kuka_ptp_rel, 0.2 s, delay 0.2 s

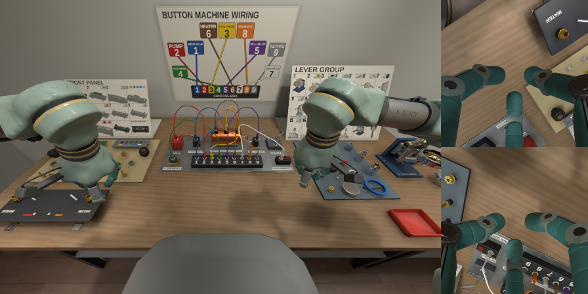R joints 100 49 -85 131 -133 136 129, 380 -250 183, 6 -21 -98, 14 97 -20, 25, tips 0 -20 147, 18 10 147, -18 10 147. L joints 106 58 -87 139 -134 144 115, 331 309 200, 5 29 -96, -2 96 29, 23, tips 0 20 146, 17 -10 147, -17 -10 146. Torso joints 308. Base. Head 0 42. Camera 108 0 549, 74 0 -68, 0 -100 0

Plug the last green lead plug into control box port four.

R: PTP_REL {A1 1.74, A2 2.07, A3 -1.18, A4 1.58, A5 0.07, A6 1.01, A7 -2.78}
L: PTP_REL {A1 -0.02, A2 0.00, A3 -0.06, A4 -0.10, A5 -0.04, A6 -0.05, A7 -0.08}
L: GRIP(23.6)
